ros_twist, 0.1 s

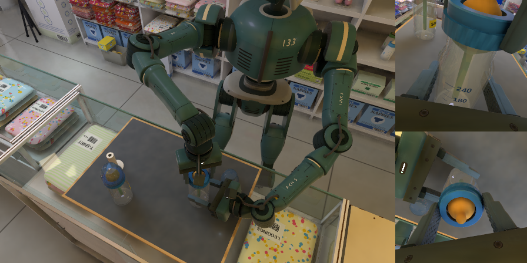R 538 -110 157, 0 1 -100, 49 -87 -1, 61. L 537 -113 78, -23 -94 -24, -97 24 -1, 62. Base. Camera 898 -12 817, -61 -17 -77, -27 96 0

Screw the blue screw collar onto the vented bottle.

right_twist: {linear: {x: -0.001, y: 0.011, z: 0.002}, angular: {x: 0.00, y: 0.00, z: 0.00}}
right_gripper: {position: 0.052}
left_twist: {linear: {x: 0.000, y: 0.000, z: 0.000}, angular: {x: 0.00, y: 0.00, z: 0.00}}
left_gripper: {position: 0.052}
cmd_vel: {linear: {x: 0.000, y: 0.000}, angular: {z: 0.00}}
